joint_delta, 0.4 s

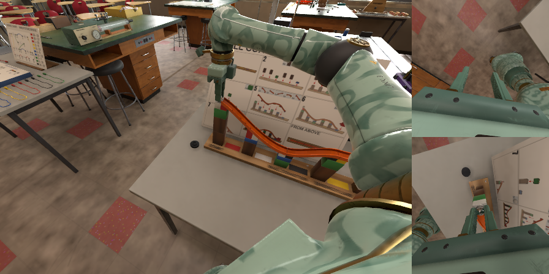R joints 106 48 -89 80 134 -120 38, 564 -328 1024, -1 -1 -100, 57 -82 0, 17. L joints 114 65 -87 110 150 -131 68, 440 331 1079, 0 0 -100, -43 -90 0, 50. Torso joints 292. Base. Head -29 46. Camera 155 -39 1328, 60 -34 -72, -49 -87 0

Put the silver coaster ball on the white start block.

R499499500498499500499516
